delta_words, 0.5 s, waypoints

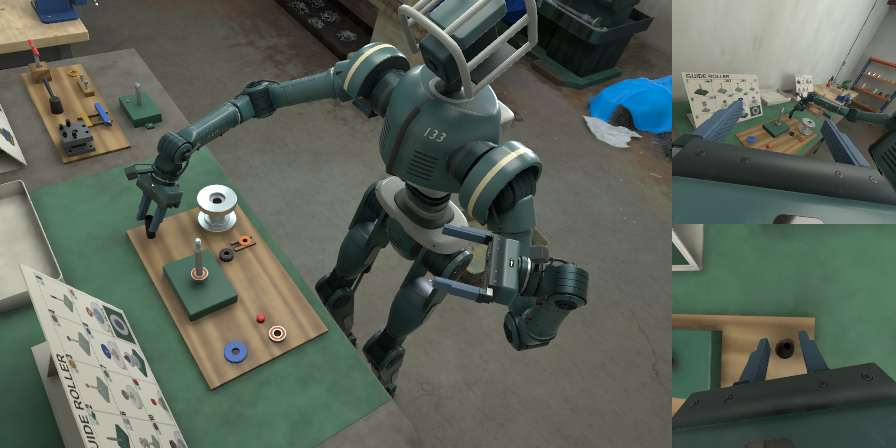R -313 1026 918, -30 89 -34, -75 0 66, 41. L 295 672 593, -96 7 26, 25 -6 97, 110. Base. Camera 1095, 11 72 69, 99 -15 0

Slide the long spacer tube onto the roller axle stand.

R right 0 tipaway 0 close 40 L down 1 B500500500
